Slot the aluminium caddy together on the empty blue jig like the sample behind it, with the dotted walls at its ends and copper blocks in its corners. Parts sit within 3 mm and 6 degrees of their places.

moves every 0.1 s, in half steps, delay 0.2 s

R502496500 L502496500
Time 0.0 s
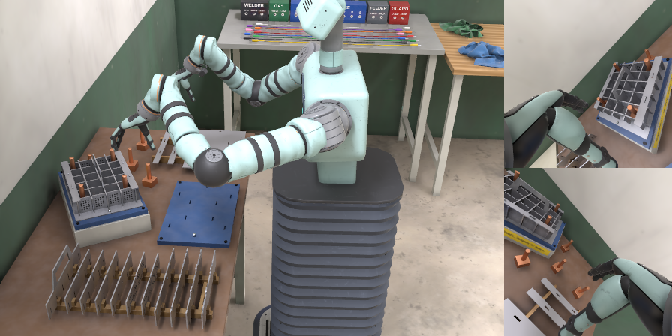C531 R438716714500600500400500504081t513490603i518589604m503590605e506723742 L420704609500600500600500496081t513510603i518411604m503410605e480682547

hold
R504496498
R504496498e492502503 L504496498e496506502
Re485504509 Le494508501
Re483504512 Le492510501
R500492500e482502514 Le492510503
Re480502516 L502492500e490512503
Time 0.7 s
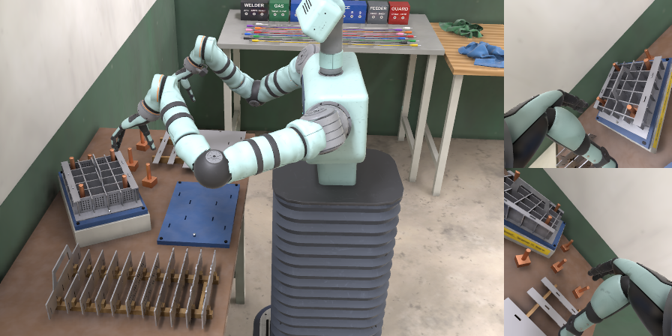C531 R439716713500600500400500504081t513490603i518589604m503590605e505724743 L421704609500600500600500496081t513510603i518411604m503410605e479683546

Re480500520 Le488514503
Re479498524 Le488514503
Re479496524 Le488514503
Re479496524 Le488514503
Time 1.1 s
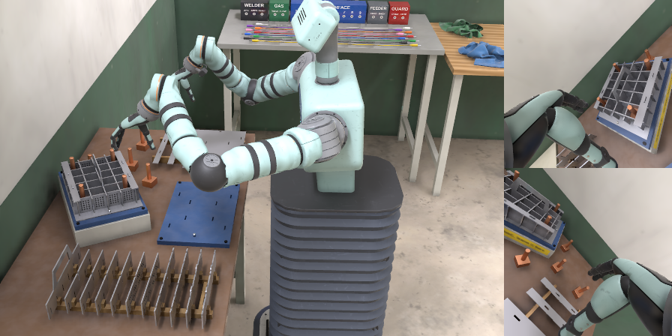C531 R438716713500600500400500504081t513490603i518589604m503590605e501724747 L420703609500600500600500496081t513510603i518411604m503410605e477685547

R504494498e481494524 Le488514503
Re482494522 Le488516503
Re482496520 Le487516505
Re482496518 Le485516505
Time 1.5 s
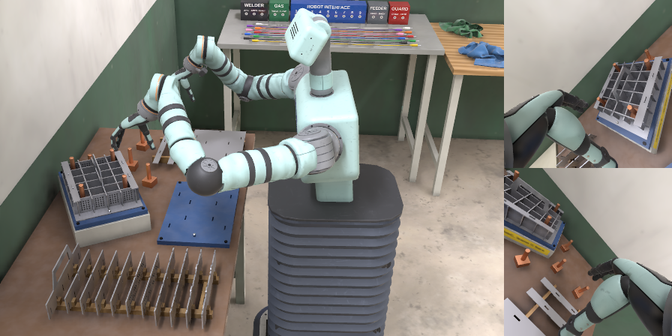C531 R438716713500600500400500504081t513490603i518589604m503590605e497722753 L420703609500600500600500496081t513510603i518411604m503410605e475688547

R502496500e484496516 Le485518505
Re484498514 Le487518505
Re485500510 Le487516505
Re487500509 L504498498e489514505
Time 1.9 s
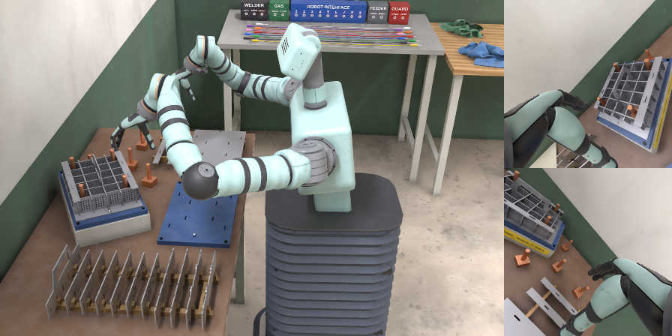C531 R438716713500600500400500504081t513490603i518589604m503590605e494721758 L420703609500600500600500496081t513510603i518411604m503410605e472692547

R504498498e489502505 Le491512505
Re492504503 L504498500e491512505
R502498498 L502500500e494510503
Le494512503
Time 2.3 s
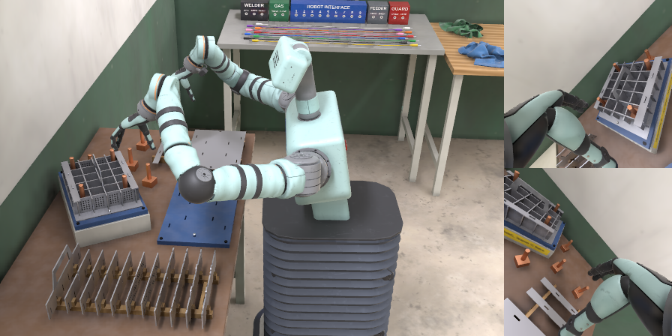C531 R438716714500600500400500504081t513490603i518589604m503590605e492720760 L420703609500600500600500496081t513510603i518411604m503410605e470694548

hold
L502498498
hold
hold
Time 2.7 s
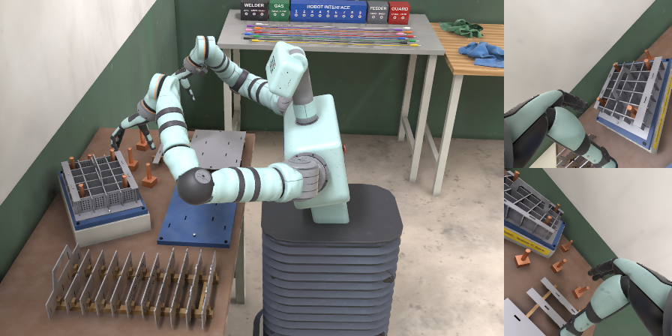C531 R438716713500600500400500504081t513490603i518589604m503590605e491720761 L420703610500600500600500496081t513510603i518411604m503410605e469695548

hold
hold
B498498500
B494492499
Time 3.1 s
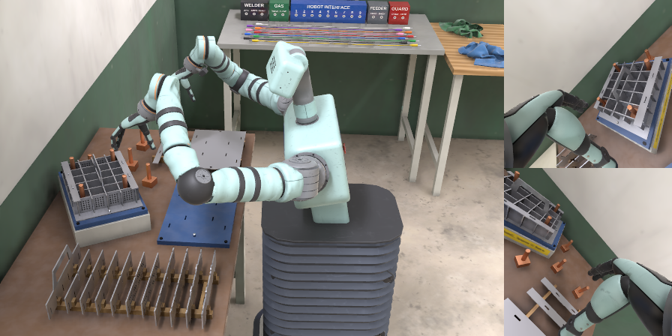C531 R439716713500600500400500504081t513490603i518589604m503590605e491720761 L420703609500600500600500496081t513510603i518411604m503410605e469695548

B489485499
B484477499
B479470498
R505500509 B474463497
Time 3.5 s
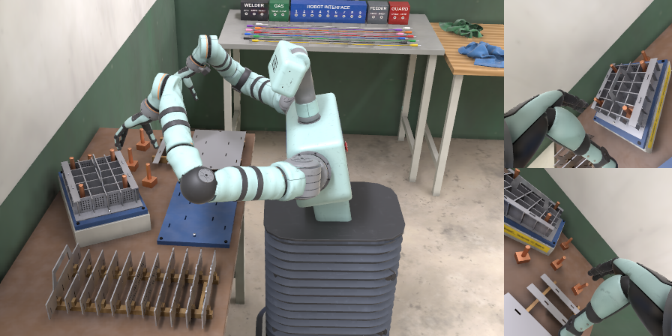C531 R442716717500600501400500504081t513490603i518589604m503590605e494720764 L423704613500600500600500496081t513510603i518411604m503410605e472695551

B470458497
B466453497
B464449497
B462447497
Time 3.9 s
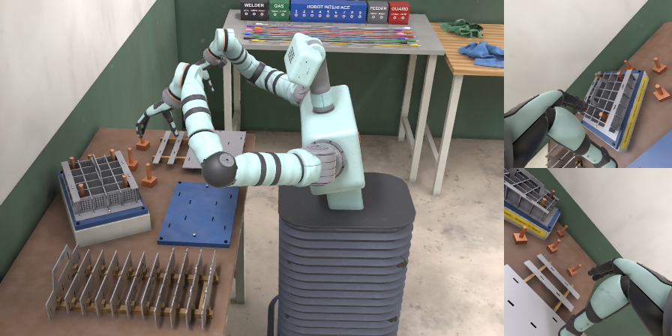C531 R455716736500600500400500505081t513490603i518589604m503590605e507720780 L436704632500600500600500495081t513510603i518411604m503410605e483695567

B461446496
B460445496
B461445496
B462447496
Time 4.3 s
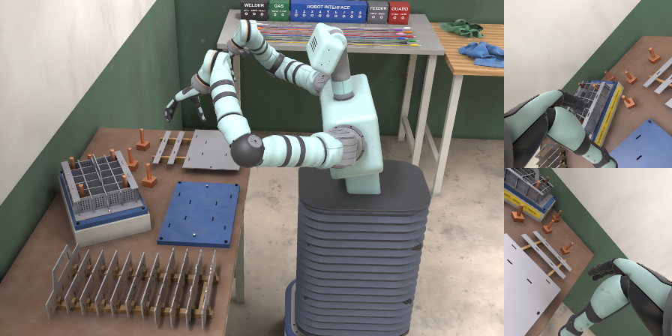C531 R474716760500600500400500506081t513490603i518589604m503590605e525720803 L454703656500600500600500494081t513510603i518411604m503410605e500695590

B464450497
B467455497
B471460497
B475465498
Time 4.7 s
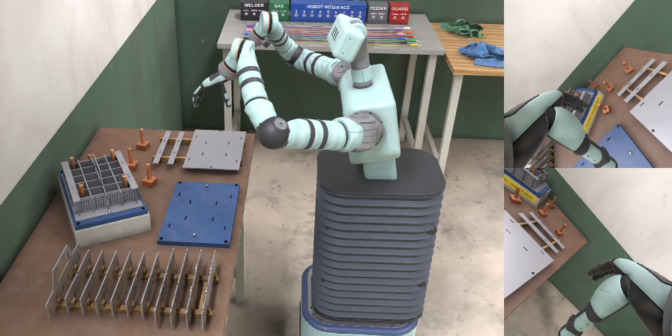C531 R493716783500600500400500507081t513490603i518589604m503590605e545720826 L472703680500600500600500493081t513510603i518411604m503410605e517695614

B480472498
B485479498
B491486499
B496494500
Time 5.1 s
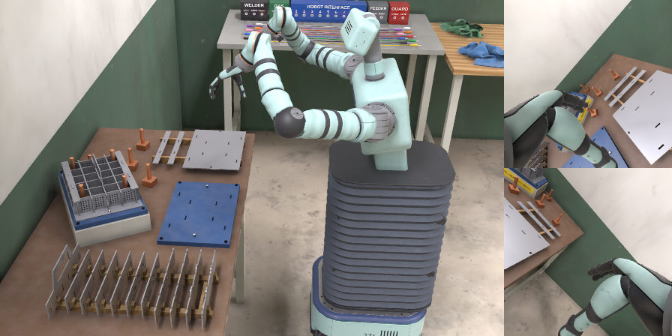C531 R505716798500600500400500508081t513490603i518589604m503590605e558720841 L483703694500600500600500492081t513510603i518411604m503410605e528695629

hold
hold
hold
hold
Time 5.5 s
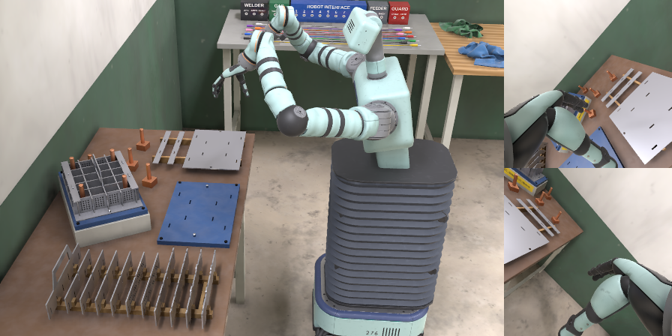C531 R506716799500600500400500508081t513490603i518589604m503590605e560720844 L484704696500600500600500492081t513510603i518411604m503410605e531696633

hold
hold
hold
hold
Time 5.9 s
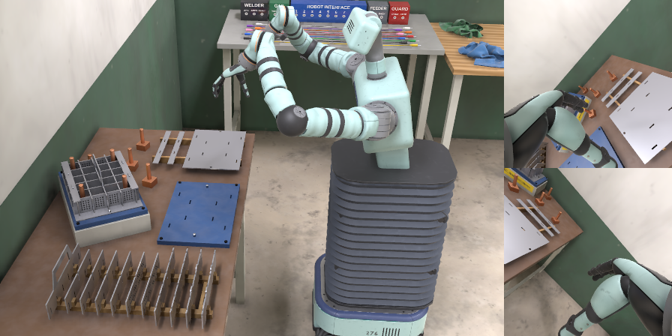C531 R507716800500600500400500508081t513490603i518589604m503590605e561720845 L485703696500600500600500492081t513510603i518411604m503410605e531695633

R495500491498506498500t500505501i500495501m500495500 L500504496502494498500t500495501i500505501m500505500
R489506487494512495500t500510501i500490501m500489500e492488495 L499510494505488494500t500490501i500510501m500511500
R480510482491520493500t500511501i500488501m500488500e489480493 L495518489507480491500t500489501i500512501m500512500
R472514477489526491500t500512500i500489500m500488500 L491524489509474489500t500488500i500511500m500512500
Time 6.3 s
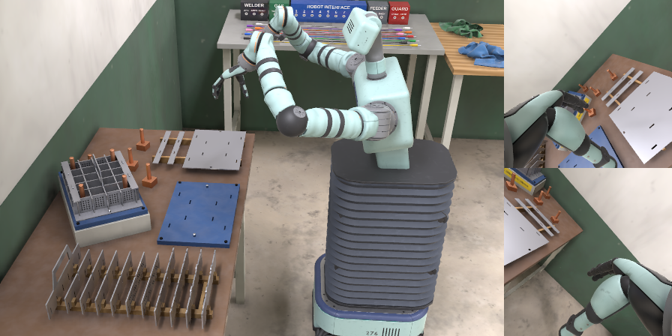C531 R505717798502600499401502511081t513493604i518585605m503587605e560720844 L484705696501600501600499496081t513507604i518415605m503413605e531695633

R469518473487528491500t500511500i500489500m500488500 L489528487511470487500t500489500i500511500m500512500
R467518470487530491500t500511500i500489500m500488500 L490528485513470487500t500489500i500511500m500512500
R467518468487530491500t500512500i500489500m500488500 L491528487511470487500t500488500i500511500m500512500
R469518471487530491500t500511500i500489500m500489500 L491528487511470487500t500489500i500511500m500511500
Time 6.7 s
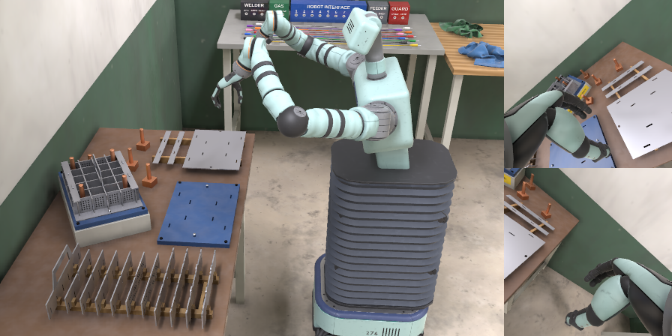C531 R499721793508599489405511530051t513507605i518570606m503571605e557715842 L482711694510599510598489515051t513493605i518430606m504429605e531695632

R471518471485530488500t500509500i500494500m500495500 L491528487511470487500t500491500i500506500m500505500
R469518471485530488500t500503500i500496500m500496500e467500466 L490530485511470487500t500497500i500504500m500504500
R469518471487530491500m500499500e467504464 L490530485511470487500t500501500m500501500
R469518471487532491500t500505499i500494499m500497499e469504465 L491530487511470487500t500494498i500506498m500504499
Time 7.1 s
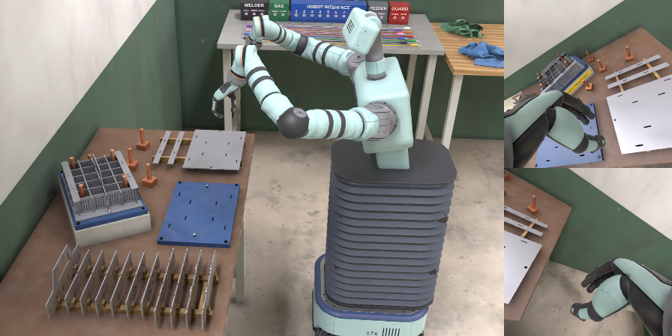C531 R492725786513596476416524549028t513519605i518559606m503560605e551712836 L479718691516596521591477536028t513481605i518441606m504440605e532696631

R469518473487530491500t500502500i500499500m500499500 L491528487511470487500t500498500i500501500m500501500
R469518473487530491500 L491530487511470487500t500495499i500503499m500502499
R471518473487530491500i500502500 L491528487511468487500t501491498i500505499m500503499
R471518471487530491500 L493528487511468487500t500501500i500498500m500499500
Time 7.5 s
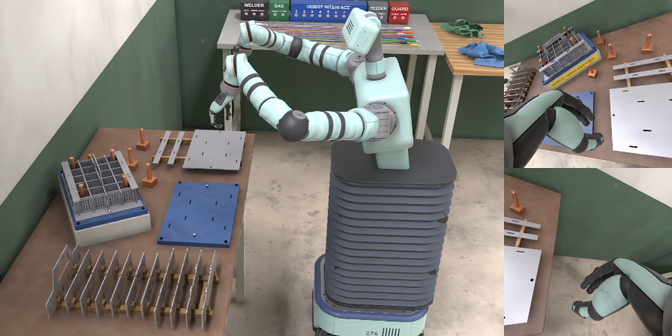C531 R484730780515592464432536564023t513522604i518556605m504558605e544712829 L477725689520592534577464553022t513478604i518444605m504443605e532698630

R471520471487530491500 L493528487511470487500
R469518471487530491500 L491530487511470487500i500496501m500498501
R469518473487530491500 L491530487511470487500e494522503
R471520473485532490500 L491530487511470487500
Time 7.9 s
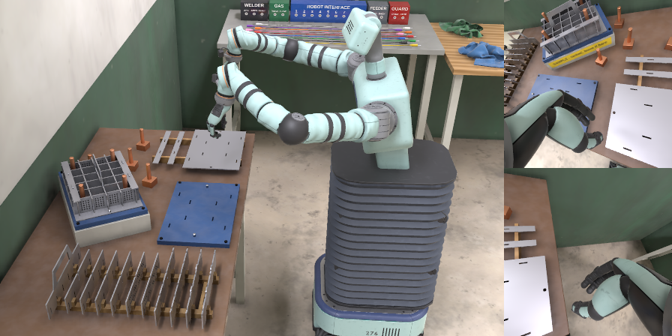C531 R477735773512587451452548573024t513521605i518557605m504558605e539711821 L474732686519586547558452565022t513477604i518443605m504443605e532699629

R473522473485530490500 L493530489511470487500
R474524475487530491500 L495532489511470487500
R482530482487530489500 L497538490509470487500
R489536487487530489500 L499544492509470487500
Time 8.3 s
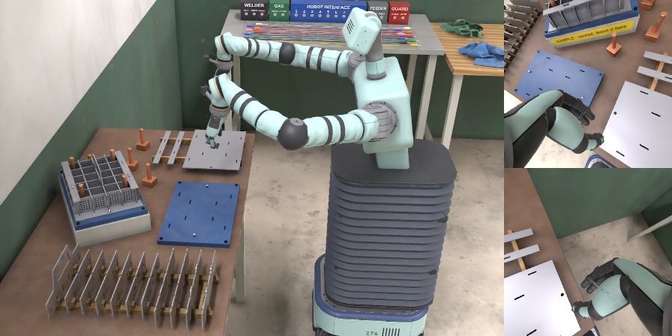C531 R469740766507580440474559576024t513521605i518557605m504558605e535712813 L472739684515580558537440571024t513479604i518443605m504442605e531703628

R495542493487530491500e495534487 L500546496511472489500
R500546500489528493500 L502546500511474489500
R504538502491520493500 L504536500507478491500
R504522502494514495500 L504522500505486494500
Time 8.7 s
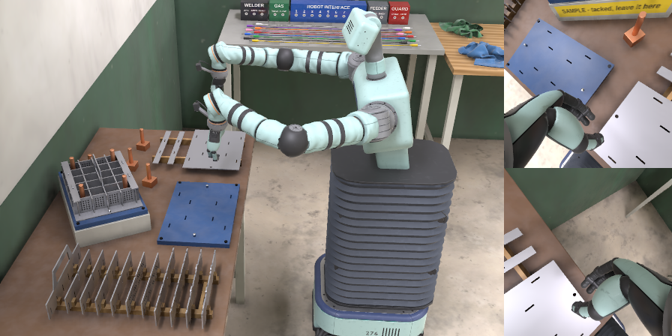C531 R466749763499573432497568573024t513521605i518557605m504558605e533716808 L471749683509573567515432572024t513479604i518443605m504442605e532708627

R506510503 L504510500502494498500
R504500500498502500500
L504498500
hold
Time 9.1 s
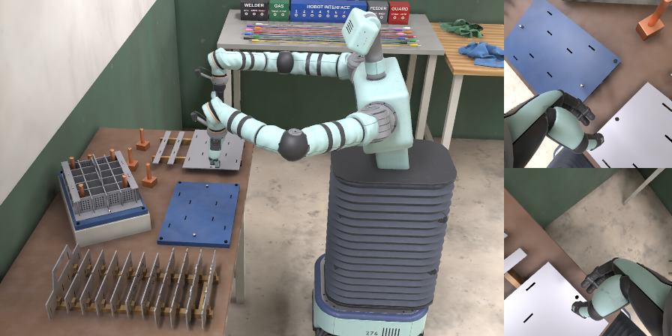C531 R466754764495571430505570571024t513521605i518557605m504558605e534720809 L471754683505571570505429571024t513479604i518443605m504442605e532711626

hold
hold
R506494501 L502494500
R508492503 L504492502
R506494503
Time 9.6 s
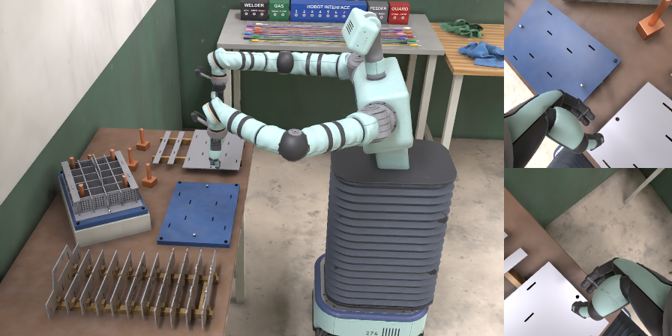C531 R466754764495571429505571570024t513521605i518557605m504558605e534720809 L471754683505571570505430571024t513479604i518443605m504442605e532711626

hold
hold
R502510498 L502514504
R502524498 L503532508
R502536498 L503544512
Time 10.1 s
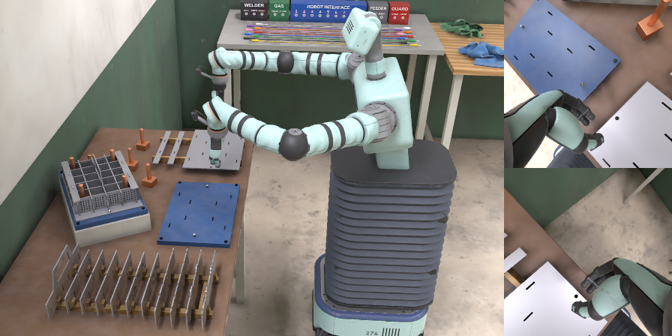C531 R466754764495571429505571570024t513521605i518557605m504558605e534720810 L471754683505571570505430571024t513479604i518443605m504442605e532710626

R500540496 L503548514
R501534490 L502546518
R502526480 L503540524
R500514478 L503524526
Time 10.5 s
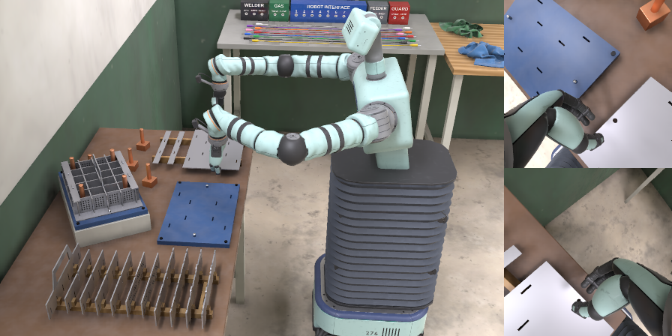C531 R466761763495571429505571570024t513521605i518557605m504558605e534724809 L471763685506571570505430571024t513479604i518443605m504442605e531715627

R500504480 L505508527
R503498488 L504498517
L503496506502500500500
hold
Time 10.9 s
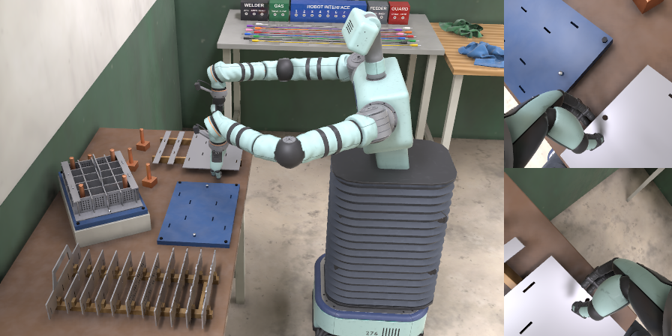C531 R465766759495571429505571570024t513521605i518557605m504558605e534726806 L471770691505571570505430571024t513479604i518443605m504442605e530719630

Rt500504500i500497500 Lt500498500i500503500m500503500
Rt500506500i500495500 Lt500496500i500505500m500505500
Rt500506500 Li500505500m500505500
Rt500505500i500499500 Lt500496500i500505500m500505500
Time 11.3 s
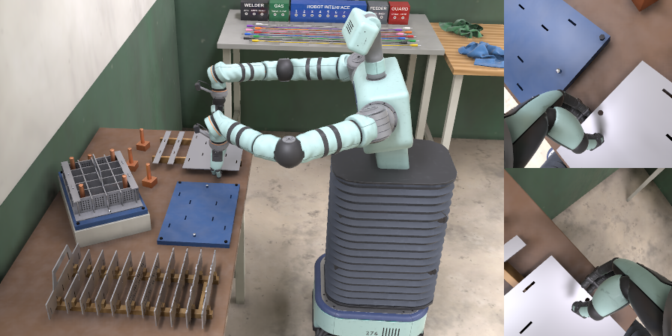C531 R466766758495571429505571570024t513522605i518557605m504558606e534726806 L472770692505570571505429570023t513478604i518443605m504443605e529719631

Rt500505500i500501500 Li500505500m500505500
Rt500505500 Lt500497501i500501500m500505500
Rt500505500 Lt500497501m500505500
Rt500505500 Lt500496500i500499499m500506499
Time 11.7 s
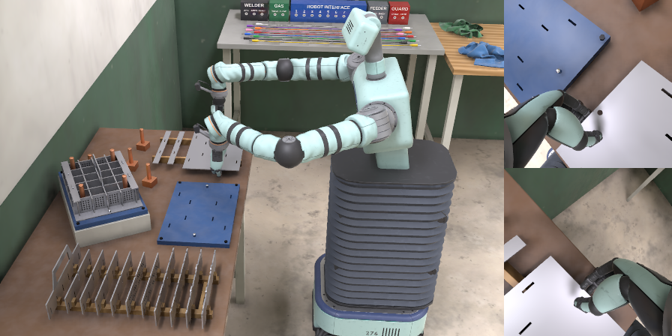C531 R466766758495571429505571570015t513528605i518555606m504558605e534726806 L472770691505570571505429570012t513474604i518448606m504450605e529719630

Rt500505500 Lt500494500m500500499
Rt500503498i500497499m500498499 Lt500494499
Rt500507497i500493498m500496499 Lt500497499i500502500m500503499
Rm500496499 Lt500493497i500506499m500507498
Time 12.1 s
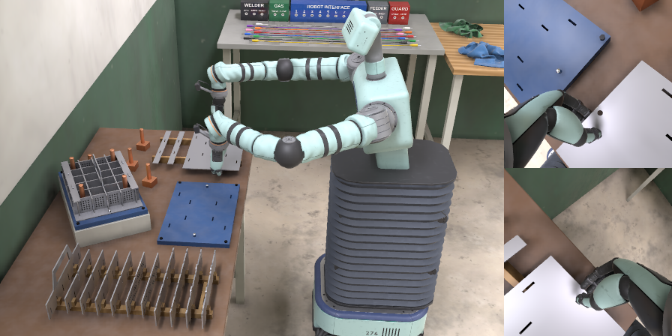C531 R466766758495571429505571570010t513534605i518555606m504558605e534726806 L472770691505570571505429570008t513470605i518448605m503452606e529719630

Lt501489495i499509497m500509496
Rt500503499i500497500m500498500 Li499509497
Rt500495502i500502501m500500501 Lt501489496m501508497
Rt500497502i500499501m500497501 Li500506498m501507497
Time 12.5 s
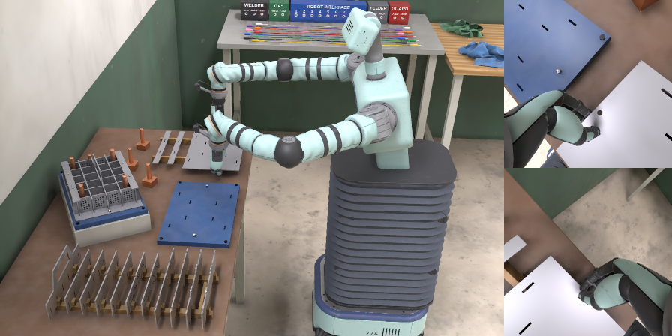C531 R466766758495571429505571570000t513540602i518550604m504554604e534726806 L471770691505570571505429570003t513467604i517451604m503453606e529719630

Ri500498501m500496501
Ri500497501m500495500
Ri500495500m500494500
Ri500494500m500494500
Ri500494500m500494500
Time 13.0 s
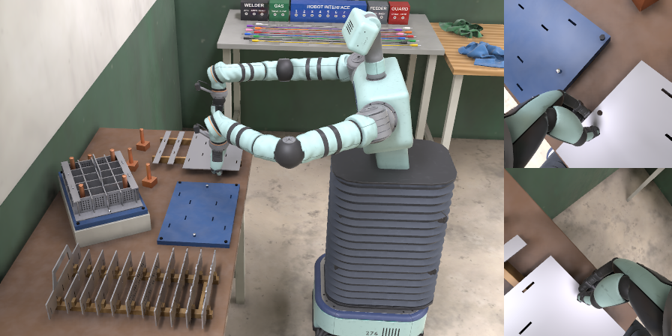C531 R466766758495571429505571570000t513537604i518548606m504549606e534726806 L472770691505570571505429570002t513467604i518451604m503454606e530719630

Rt500504499i500496498m500499499
Rt501509497i499494497m500498498
Rt501505498i499497498m500500499
L502494502
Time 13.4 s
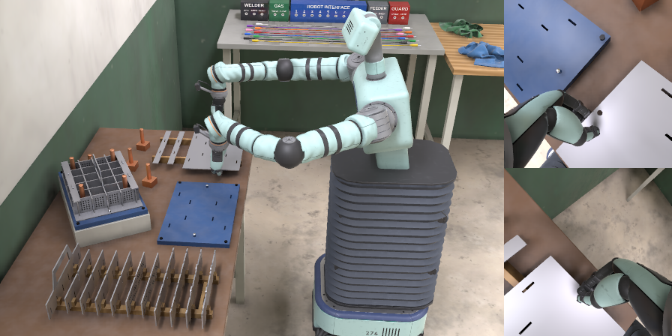C531 R466766758495571429505571570000t512536605i518544605m504544605e534726806 L472770691505570571505429570002t513467604i518451604m503454606e530719630

R504484502t501504499i500496499 L502484502
R504474502i500496499 L504474500
R504470500 L504470500
R504472500 L502470500
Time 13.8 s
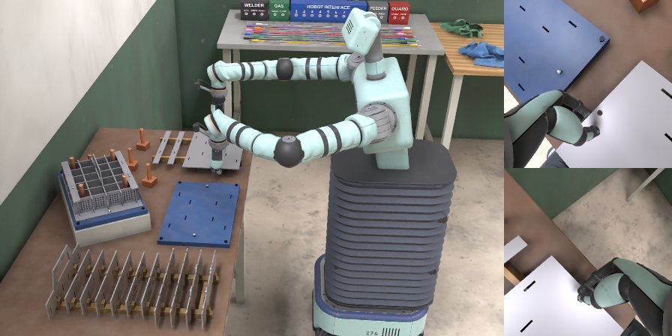C531 R466764758495571429505571570000t512537604i518544606m503544605e533726806 L471768692505570571505429570002t513467604i518451604m503454606e529719630

R502480500m500499500 L502480500
Rt501503499i500497499 Lt501491497m500508496
L502496498
hold
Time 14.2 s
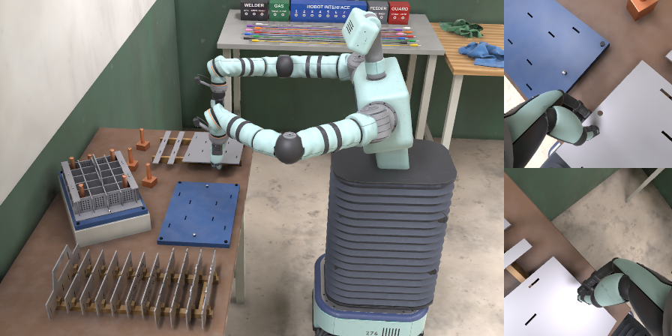C531 R466759758495571429505571570000t512537604i518544606m503544605e533723806 L472764692505570571505429570001t513466603i518452604m503454606e529716630

hold
Ri499497499
B500502500
B500509500
B500520500
B500530500
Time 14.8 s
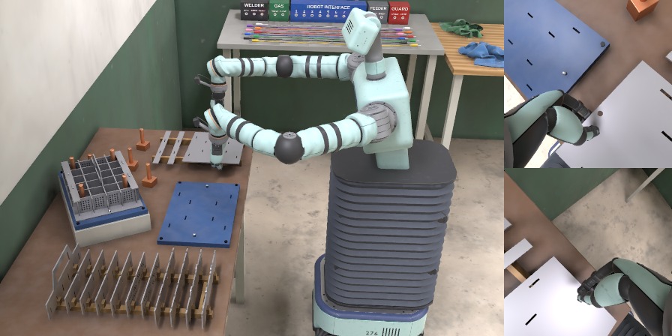C531 R466760758495571429505571570000t512537604i518544606m503544605e533723806 L471764692505570571505429570001t513466604i518452604m502454606e529716630

B500539500
B499547501
B499554501
B500560500
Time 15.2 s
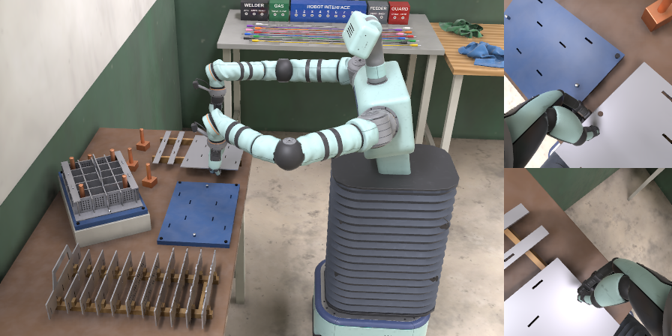C531 R465760746495570429505571570000t512537604i518545606m503544605e532723793 L471764679505570571505429570001t512466604i518452604m502454606e529716618

B500564500
B500566501
B500566501
B499565501
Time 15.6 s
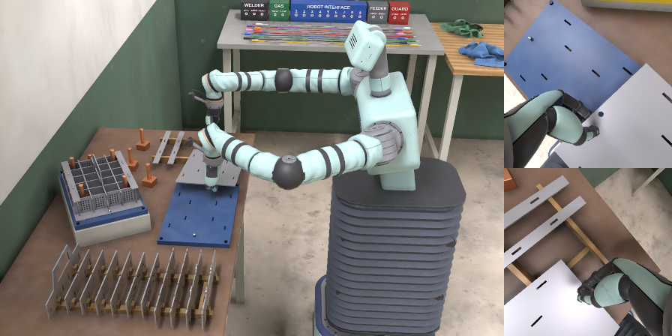C531 R463760720495570429505571570000t512537604i518545606m503544605e530723767 L469763654505570571505429570001t512467604i518452604m502454606e527716592

B499563500
L504494502498500500500t502492497m502509495 B500559500
B500553501
B500546501
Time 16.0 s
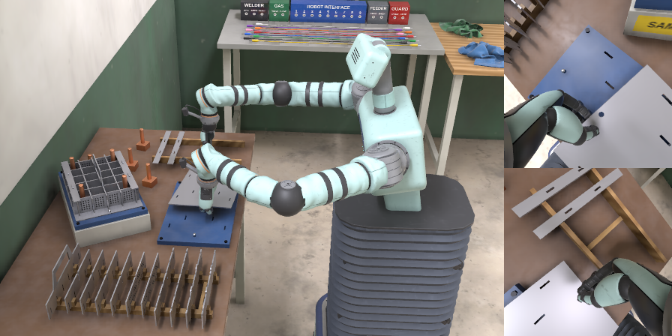C531 R461760690495571429505571571000t512537604i518545606m503544605e528723739 L467764624505570571505429570000t512466604i518452604m502454606e525716563

B500537500
Rt501503498i500497499 B500528500
L505492507 B500518500
hold
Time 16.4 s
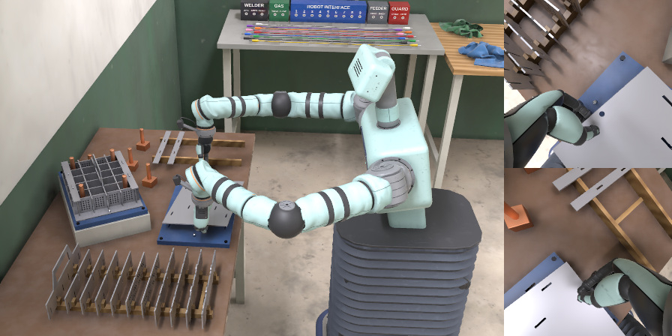C531 R459760669495571430505570571000t512537604i518545606m503544605e527723718 L465764603505570571505429570000t513466603i518452604m504455606e523716543

hold
hold
hold
hold
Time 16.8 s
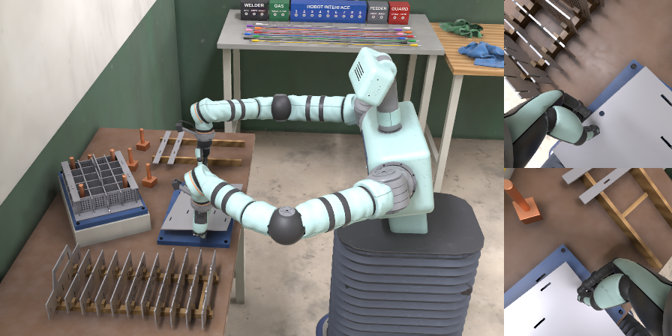C531 R459760665495571429505571571000t512537604i518544606m503544605e526723714 L465764599505570571505429570000t513466603i518451604m504455606e523715538

R508496497504494502500
R512494497507488507500t500495501i500505501m500507501 L502498500
R519492496513482511500t500476503i501519502m500519502 L504498502
R523492494515476514500t500464501i502533500m500533500 L504498502
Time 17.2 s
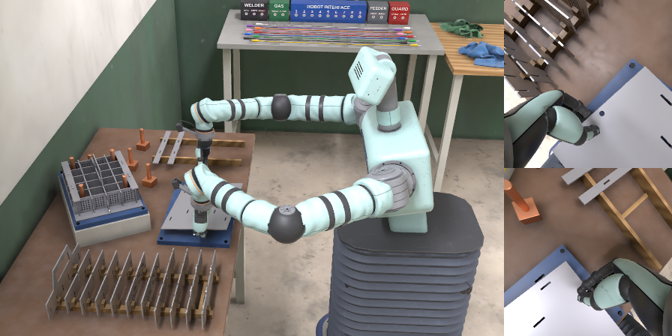C531 R459760665496571430503570571000t512537604i518544606m503544605e526723714 L465764599505570571505429570000t513466603i518451604m504455605e523716538

R523492492517474514500t500468499i499527499
R523492492519474514500i498519498m500516499 L502500500
R525492491519472514500m500508499 L502500500
R525492491519472514500 L502500502
